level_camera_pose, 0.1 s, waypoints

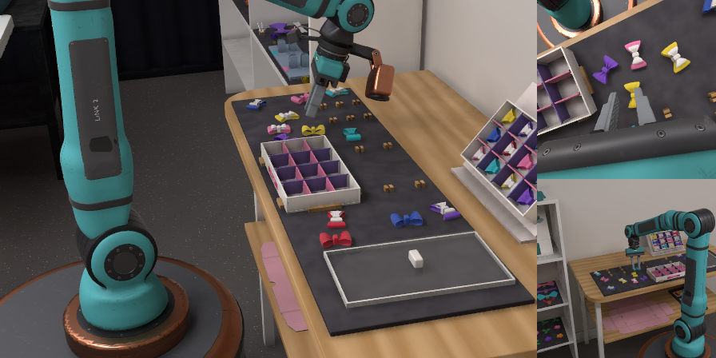R 62 588 1497, -35 94 -2, -2 1 100, 25. Camera 658, -2 45 89, 100 5 0
R515647624465594498498501600025

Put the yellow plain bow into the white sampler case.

R516649627464593499498500600025
